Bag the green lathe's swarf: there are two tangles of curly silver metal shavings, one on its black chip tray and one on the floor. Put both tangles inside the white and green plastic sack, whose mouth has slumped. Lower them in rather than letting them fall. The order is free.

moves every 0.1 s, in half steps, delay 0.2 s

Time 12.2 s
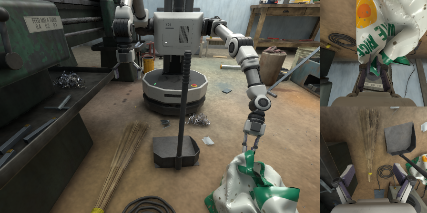C531 R462570430500600500600500490096e467463489 L591626363467571437589500454007e602538458

L500496504500500500495
hold
hold
hold
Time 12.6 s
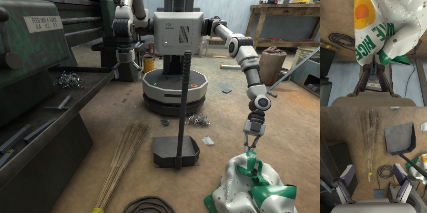C531 R462570430500600500600500490096e467463489 L591626363467571438589500454001e602538458

hold
hold
hold
L500496504
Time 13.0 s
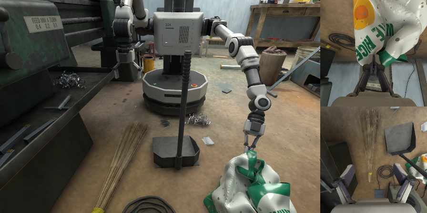C531 R462570430500600500600500490096e467463489 L591626363467571438589500454001e602538458

hold
hold
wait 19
R498494501 L499490503
R498482501e499488496 L499480503e500488500
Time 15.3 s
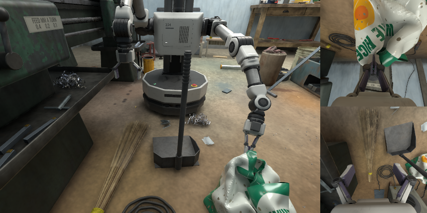C531 R462570430500600500600500490096e467463489 L591625363467571438589500454000e602537458

R500464500e499472496 L499464503e500474500
R501450502e501458497 L501448504e500458500
R501444502e499454498 L500442504e500450500
R499446503e499454498 L500442504e500450500
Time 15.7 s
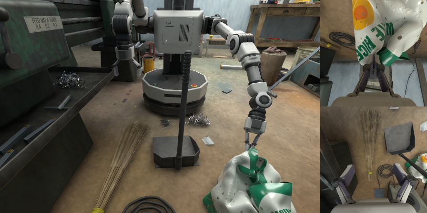C531 R462563430500600500600500490096e467458489 L591618363467571438589500454000e602531458

R498446501e499454498 L499444503e500452500
R498450501e499458496 L501448502e500456500
R500454500e500460496 L501452502e500462500
R501456502e500462494 L500454504e500464500
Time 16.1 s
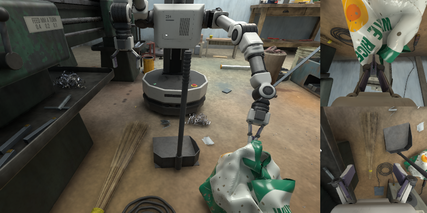C531 R461554429500600500600500490096e467448490 L591609363467571438589500454000e602521458

R501454502e500460494 L500454504e498462501
R499452503e499458496 L500450504e498460501
R499452503e499460496 L499450503e498462501
R500454500e499462496 L499452503e498462501
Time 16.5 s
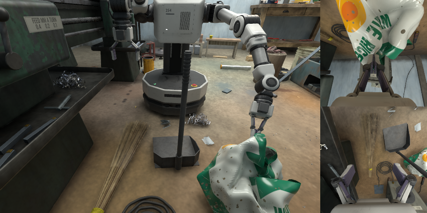C531 R462545430500600500600500490096e467440490 L591601363467571438589500454000e602512458

R501458502e500464494 L499456503e498466501
R501460502e499464492 L500458504e499468503
R499468503e498466490 L500466504e500478504
R498480501 L500478504
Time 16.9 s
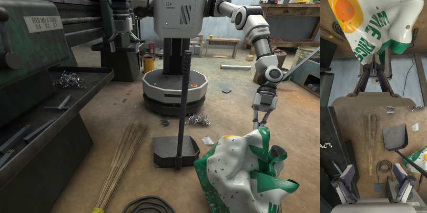C531 R462537430500600500600500490096e467431490 L591593363467571438589500454000e602504458

hold
hold
hold
hold
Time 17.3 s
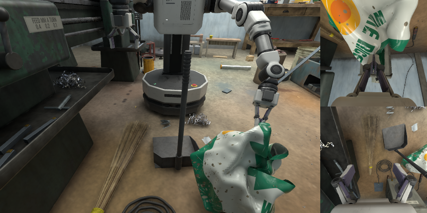C531 R461535429500600500600500490096e467429489 L591591363467571438589500454000e602502458

hold
R501498502
hold
hold
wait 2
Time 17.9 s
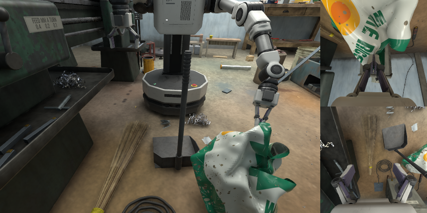C531 R462535429500600500600500490096e467428489 L591591363467571438589500454000e602502458

hold
hold
hold
hold
hold
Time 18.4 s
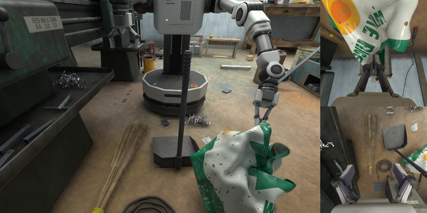C531 R462535429500600500600500490096e467428489 L591591363467571438589500454001e602502458

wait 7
L508478510
L517458517
L529430526
L534420534
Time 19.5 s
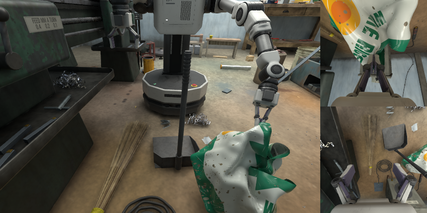C531 R462535429500600500600500490096e467428489 L592589363467571438589500454000e603497457

L536414540500502500500
L539416547500504500500
L537424559501506502500
L536434568501510504500
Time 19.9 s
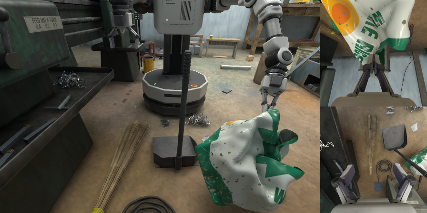C531 R462535429500600500600500490096e467428489 L599572370467571437588500453000e611476458

L534446579504512505500
L532456586504516505500
L528464592504518505500
L523468596504518505500
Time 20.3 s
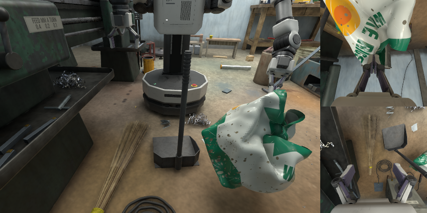C531 R462535429500600500600500490096e467428489 L605563382462570440586502449000e623461465

L511474598506518504500
L498478599506520504500
L483484598507520506500
L470488598507520506500
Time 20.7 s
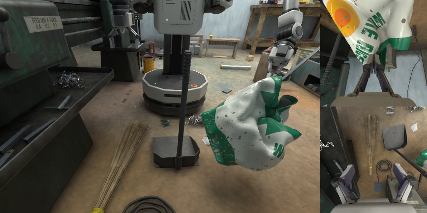C531 R462535429500600500600500490096e467429489 L609557400454571446579506439000e637453475

L456494595507520506500
L448496590506520504500
L445498587506518504500
L445500582506518504500
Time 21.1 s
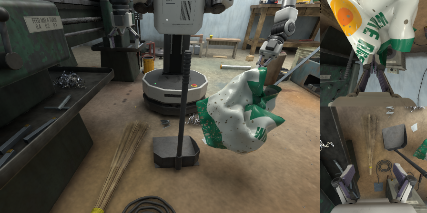C531 R462535429500600500600500490096e467429489 L603555418445570455571511430000e644449481

L453500569506516504500
L464500554505512502500
L480498531
L490498514501504502500
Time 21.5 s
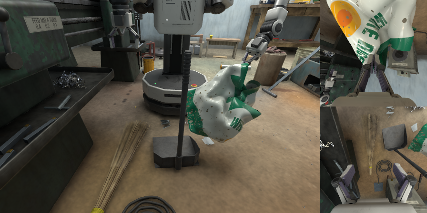C531 R462535429500600500600500490096e467429489 L593556432439571464563515424000e645447483

hold
hold
hold
hold
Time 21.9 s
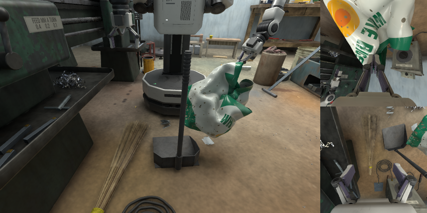C531 R462535429500600500600500490096e467429489 L592556434438570465561516423000e645447483

hold
L498498501
L498500501
hold
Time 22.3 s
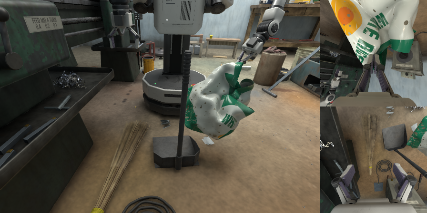C531 R462535429500600500600500490096e467429489 L592556434438570465561516423000e645447483

hold
hold
hold
hold
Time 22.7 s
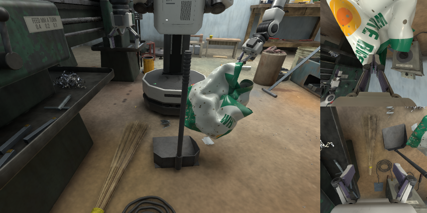C531 R462535429500600500600500490096e467429489 L592556434438570465561516423000e645447483

hold
hold
hold
hold
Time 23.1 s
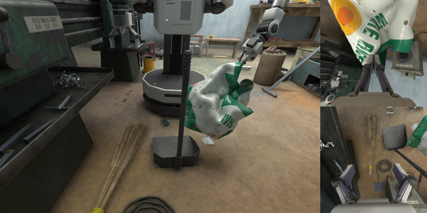C531 R462535429500600500600500490096e467429489 L592556434438570465561516423000e645447483

hold
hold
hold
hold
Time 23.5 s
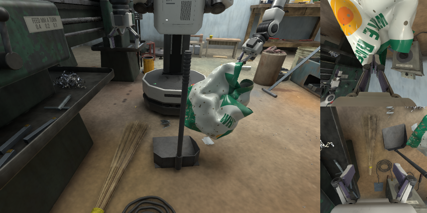C531 R462535429500600500600500490096e467429489 L592556434438570465561516423000e645447483

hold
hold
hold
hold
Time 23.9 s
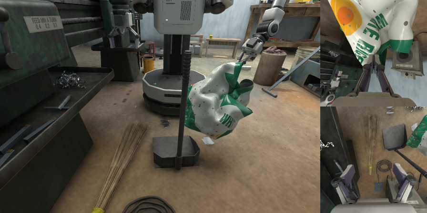C531 R462535429500600500600500490096e467429489 L592556434438570465561516423000e645447483

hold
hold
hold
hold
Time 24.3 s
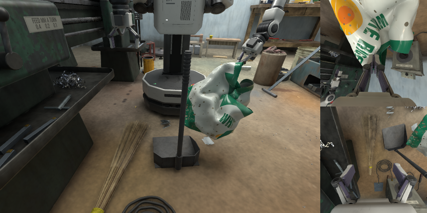C531 R462535429500600500600500490096e467429489 L592556434438570465561516423000e645447483

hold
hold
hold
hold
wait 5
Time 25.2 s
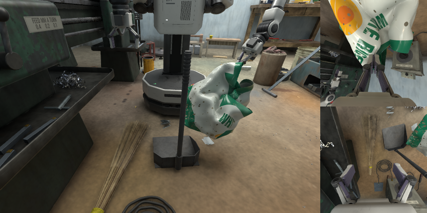C531 R462535429500600500600500490096e467429489 L592556434438570465561516423000e645447483

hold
L477502506503500501500
L454508513503498503500
L427516523506498504500
L412520528508498505500
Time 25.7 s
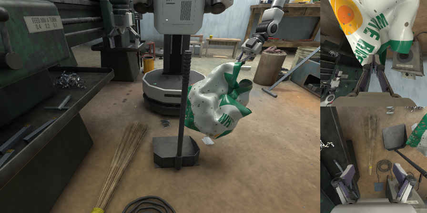C531 R462535429500600500600500490096e467429489 L589557435438570466562517423000e640446480

L405520531509500507500
L400522530510500509500
L403526532509500507500
L407532530509498507500
